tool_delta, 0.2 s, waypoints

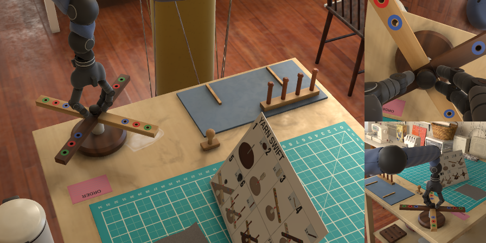R -310 1127 1264, 0 100 0, 81 0 58, 38, tips 0 -31 176, 15 29 178, -15 29 178. Base. Camera 2163, -1 69 73, 100 2 0

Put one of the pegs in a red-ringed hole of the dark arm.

R500500493500500500499t500502500i500499500m500498500 B500500500
